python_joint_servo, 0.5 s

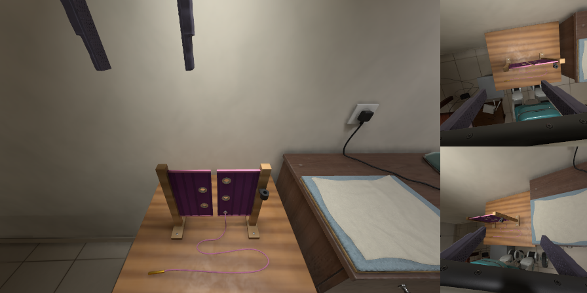R joints 36 109 14 95 140 -104 40, 301 -383 1325, 38 46 -80, -14 -83 -54, 128. L joints 154 8 -131 56 154 -111 35, 424 118 1350, 0 0 -100, 0 -100 0, 128. Torso joints 389. Base. Head 0 35. Camera 158 0 1375, 82 0 -58, 0 -100 0
right.servo_j([0.623, 1.901, 0.236, 1.663, 2.452, -1.821, 0.691])
right.gripper.move(0.128)
left.servo_j([2.695, 0.141, -2.283, 0.970, 2.690, -1.929, 0.615])
left.gripper.move(0.128)
torso.move(0.389)
base.move(0.000, 0.000, 0.000)
head.move(0.000, 0.618)

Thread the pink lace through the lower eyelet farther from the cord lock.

right.servo_j([1.001, 1.588, -0.037, 1.807, 2.427, -1.743, 0.731])
left.servo_j([2.696, 0.141, -2.283, 0.969, 2.690, -1.930, 0.614])
